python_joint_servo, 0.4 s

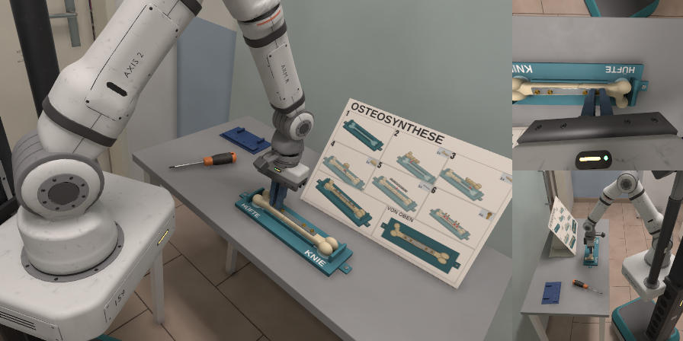R joints -46 31 120 0 30 160, 368 324 51, 0 -1 -100, -92 39 0, 7. Torso joints 544. Base. Camera 433 -363 596, -15 82 -56, 96 26 12
arm.servo_j([-0.811, 0.534, 2.100, -0.004, 0.515, 2.787])
arm.gripper.move(0.007)
torso.move(0.544)
base.move(0.000, 0.000, 0.000)

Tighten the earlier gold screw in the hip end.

arm.servo_j([-0.812, 0.534, 2.100, -0.004, 0.514, 2.789])
arm.gripper.move(0.022)
base.move(0.000, 0.000, -0.001)
